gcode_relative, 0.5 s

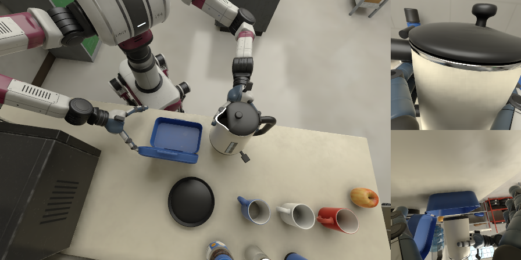R 485 -228 928, 42 58 -70, -77 63 6, 126, tips 0 -90 135, 23 89 137, 0 89 137, -23 89 137. L 741 49 1059, 71 -69 -15, -70 -72 0, 126, tips 0 84 139, 23 -57 147, 0 -60 146, -23 -62 146. Camera 822 -221 1633, -26 23 -94, 60 80 3

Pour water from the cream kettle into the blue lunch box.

T2 G91 G1 X1.9 Y-14.6 Z7.3 A5.4 B-4.6 C-6.5 S111.5
T2 M100 (thumb) 0.0 1.4 -0.2
